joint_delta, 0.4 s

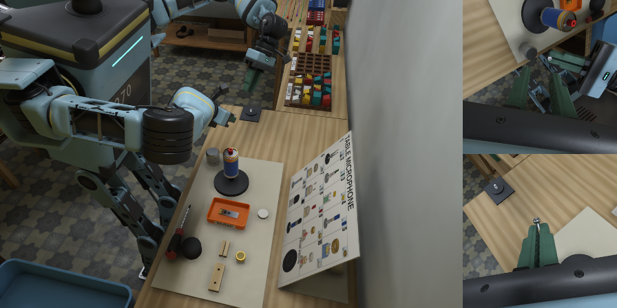R joints 107 11 -116 119 -153 45 -99, 371 113 228, 39 63 -67, 86 -51 2, 3. L joints 117 51 -112 102 -49 71 9, 415 190 307, -26 -47 -84, -42 -73 54, 27. Torso joints 501. Base. Camera 582 -687 889, -18 68 -71, 97 24 -2

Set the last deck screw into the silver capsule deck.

R479510505477454465492501 L463471489539465426538500 B500500500
